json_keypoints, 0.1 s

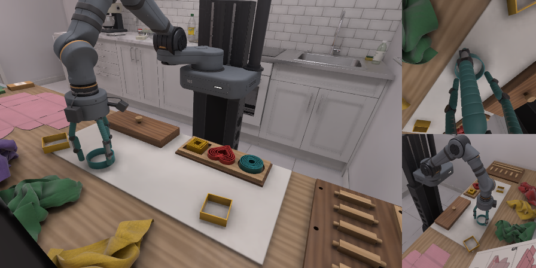R 572 -85 34, 0 0 -100, -17 -99 0, 89. Camera 901 440 437, -76 -41 -50, -49 87 4
{"arm": {"points": [572.4, -85.7, 154.1, 581.5, -31.7, 34.3, 563.3, -138.7, 33.9]}}

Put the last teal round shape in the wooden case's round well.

{"arm": {"points": [572.3, -85.7, 153.1, 581.6, -31.7, 33.3, 563.3, -138.7, 32.9]}}
